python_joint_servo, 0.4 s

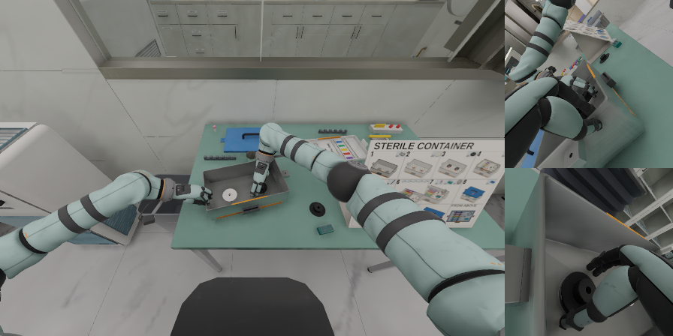R joints 74 14 -63 40 140 -117 -79, 489 -30 22, 0 0 -100, -90 44 1, 69, tips 13 -2 105, 17 80 105, 3 80 105. L joints 25 63 -35 117 108 -50 -32, 396 154 77, 8 -30 -95, -24 92 -31, 0, tips 12 -34 104, 17 -45 106, 2 -46 104. Torso joints 241. Base. Head 0 44. Camera 141 1 580, 62 0 -78, 0 -100 0
right.servo_j([1.290, 0.236, -1.099, 0.692, 2.435, -2.037, -1.371])
right.gripper.move(0.069)
right.move_thumb(0.013, -0.002, 0.105)
right.move_index(0.017, 0.080, 0.105)
right.move_middle(0.003, 0.080, 0.105)
left.servo_j([0.437, 1.092, -0.608, 2.046, 1.884, -0.865, -0.553])
left.gripper.move(0.000)
left.move_thumb(0.012, -0.034, 0.104)
left.move_index(0.017, -0.045, 0.106)
left.move_middle(0.002, -0.046, 0.104)
torso.move(0.241)
base.move(0.000, 0.000, 0.000)
head.move(0.001, 0.769)

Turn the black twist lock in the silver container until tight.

right.servo_j([1.291, 0.218, -1.099, 0.658, 2.428, -2.042, -1.393])
right.move_thumb(0.013, -0.003, 0.105)
right.move_index(0.017, 0.081, 0.105)
right.move_middle(0.003, 0.081, 0.105)
left.servo_j([0.432, 1.089, -0.608, 2.042, 1.885, -0.864, -0.562])
left.move_thumb(0.016, -0.058, 0.092)
left.move_index(0.016, -0.026, 0.097)
left.move_middle(0.004, -0.038, 0.101)
